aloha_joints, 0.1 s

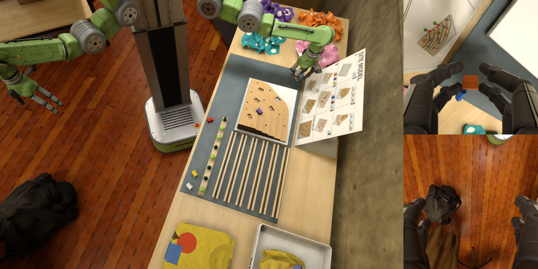R joints 62 -21 89 49 108 161 -11, 268 -548 223, 0 0 -100, 54 84 0, 126, tips 18 -74 147, 18 74 147, -18 74 147, -18 -74 147. L joints 58 4 62 26 36 -112 70, 337 614 74, -1 1 -100, 2 -100 -1, 22, tips 18 19 146, 18 -18 146, -18 -20 147, -18 20 147. Torso joints 787. Base. Camera 943 -100 1028, -41 14 -90, 29 96 1
[1.011, 0.075, 1.084, 0.449, 0.624, -1.959, 1.219, 0.17, 0.018, 0.019, 0.146, 0.018, -0.018, 0.146, -0.018, -0.020, 0.147, -0.018, 0.020, 0.147, 1.081, -0.361, 1.545, 0.863, 1.891, 2.809, -0.193, 1.00, 0.018, -0.074, 0.147, 0.018, 0.074, 0.147, -0.018, 0.074, 0.147, -0.018, -0.074, 0.147, 0.787, 0.000, 0.000, 0.000]

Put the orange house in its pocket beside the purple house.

[0.896, -0.100, 1.246, 0.529, 0.659, -2.060, 1.141, 0.17, 0.018, 0.019, 0.147, 0.018, -0.019, 0.147, -0.018, -0.019, 0.147, -0.018, 0.020, 0.147, 1.081, -0.360, 1.545, 0.862, 1.891, 2.810, -0.193, 1.00, 0.018, -0.074, 0.147, 0.018, 0.074, 0.147, -0.018, 0.074, 0.147, -0.018, -0.074, 0.147, 0.787, 0.000, 0.000, 0.000]
